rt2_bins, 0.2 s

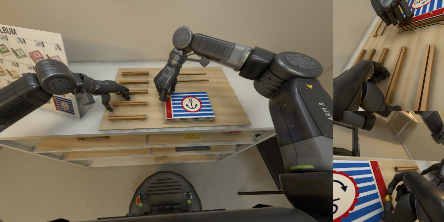R 476 -28 895, 0 -1 -100, -70 72 -1, 4, tips 16 33 106, 21 60 107, 6 43 66, -10 40 59, -21 39 54. L 461 187 883, 1 0 -100, -70 71 -1, 69, tips 15 -5 124, 21 -89 125, 5 -89 125, -13 -89 122, -27 -92 108. Base. Head -3 47. Camera 141 -3 1270, 57 -4 -82, -5 -100 1

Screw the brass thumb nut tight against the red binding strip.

0 129 127 128 128 128 58 255 128 128 128 128 128 128 128 128 128 128 128 127 128 128 128 128 128 128 128 128 128 72 128 128 128 128 128 128 128 128 128 128 128 128 128 128 128 128 128 128 128 128
